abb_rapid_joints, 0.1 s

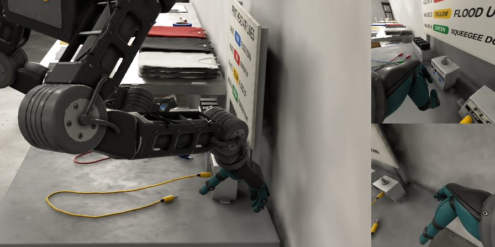R joints -52 14 3 132 22 -47 37, 241 -211 102, -3 53 -85, 90 -36 -26, 96, tips 15 -12 123, 21 106 124, 4 106 125, -13 107 122. L joints -15 25 -42 109 -38 -57 118, 378 102 62, 37 -41 -83, -74 -68 0, 10, tips 17 -29 106, 17 -65 108, 6 -43 73, -10 -40 65. Torso joints 586. Base. Camera -558 -1109 666, 57 76 -32, 80 -60 2
T_ROB_R: MoveAbsJ [-52.5,13.9,2.6,132.0,21.7,-46.8,37.4], vmax, fine, tool0;
T_ROB_R: g_MoveTo 96.0;
T_ROB_R: Set_thumb [14.9,-12.0,123.1];
T_ROB_R: Set_index [21.1,105.6,124.2];
T_ROB_R: Set_middle [3.9,106.3,125.3];
T_ROB_R: Set_ring [-12.5,106.7,121.6];
T_ROB_L: MoveAbsJ [-15.5,24.9,-42.3,109.4,-38.1,-56.5,118.0], vmax, fine, tool0;
T_ROB_L: g_MoveTo 10.3;
T_ROB_L: Set_thumb [17.0,-28.9,106.1];
T_ROB_L: Set_index [17.5,-65.0,108.0];
T_ROB_L: Set_middle [6.3,-43.2,73.2];
T_ROB_L: Set_ring [-9.9,-40.1,65.3];
Set_torso [585.8];
Set_base [0.0,0.0,0.0];

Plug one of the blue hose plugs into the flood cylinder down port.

T_ROB_R: MoveAbsJ [-52.4,13.9,2.6,132.0,21.6,-46.9,37.4], vmax, fine, tool0;
T_ROB_L: MoveAbsJ [-13.4,37.3,-40.2,110.1,-27.1,-44.6,114.9], vmax, fine, tool0;
T_ROB_L: g_MoveTo 10.4;
T_ROB_L: Set_thumb [16.5,-28.7,106.4];
T_ROB_L: Set_index [17.4,-64.7,108.0];
T_ROB_L: Set_middle [6.3,-43.3,73.9];
T_ROB_L: Set_ring [-9.9,-39.9,65.8];
Set_base [-0.1,-0.1,0.0];
